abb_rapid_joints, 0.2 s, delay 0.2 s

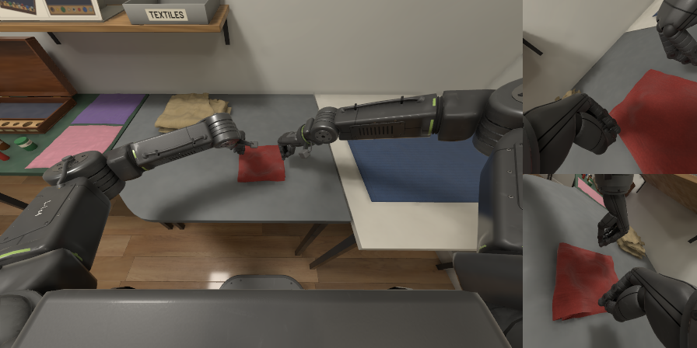R joints 104 37 -125 103 82 -27 22, 532 -83 63, -1 0 -100, 64 76 -1, 0, tips 12 43 100, 21 39 105, 3 40 105, -11 42 102, -23 44 92. L joints 67 34 -78 104 39 -77 64, 555 74 62, -1 0 -100, -99 11 1, 0, tips 11 -36 100, 19 -38 104, 4 -40 105, -11 -42 102, -23 -44 92. Torso joints 607. Base. Head 0 54. Camera 127 0 527, 58 0 -82, 0 -100 0
T_ROB_R: MoveAbsJ [104.2,37.0,-124.9,102.8,81.7,-26.8,21.7], vmax, fine, tool0;
T_ROB_R: g_MoveTo 0.0;
T_ROB_R: Set_thumb [12.3,42.7,100.2];
T_ROB_R: Set_index [21.4,39.1,104.5];
T_ROB_R: Set_middle [3.3,40.0,104.8];
T_ROB_R: Set_ring [-10.5,42.1,102.5];
T_ROB_R: Set_little [-22.8,43.6,92.0];
T_ROB_L: MoveAbsJ [67.5,33.6,-77.6,104.1,39.0,-76.8,64.5], vmax, fine, tool0;
T_ROB_L: g_MoveTo 0.0;
T_ROB_L: Set_thumb [10.6,-35.8,100.3];
T_ROB_L: Set_index [19.0,-37.9,103.8];
T_ROB_L: Set_middle [3.5,-40.2,104.5];
T_ROB_L: Set_ring [-10.8,-42.5,102.4];
T_ROB_L: Set_little [-23.0,-43.6,91.7];
Set_torso [607.2];
Set_base [0.0,0.0,0.0];
Set_head [0.1,54.4];

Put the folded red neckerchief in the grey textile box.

T_ROB_R: MoveAbsJ [98.1,38.1,-115.9,93.5,106.4,-32.6,-17.2], vmax, fine, tool0;
T_ROB_R: Set_thumb [8.3,39.2,101.4];
T_ROB_R: Set_index [21.9,41.3,105.0];
T_ROB_R: Set_middle [2.9,41.5,105.1];
T_ROB_R: Set_little [-22.6,43.9,92.1];
T_ROB_L: MoveAbsJ [67.5,33.6,-77.5,104.1,39.1,-76.9,64.5], vmax, fine, tool0;
T_ROB_L: Set_thumb [10.7,-34.4,100.5];
T_ROB_L: Set_index [18.6,-38.7,104.5];
T_ROB_L: Set_middle [3.5,-39.9,104.1];
T_ROB_L: Set_little [-23.1,-43.6,91.7];
Set_base [0.2,0.0,0.0];
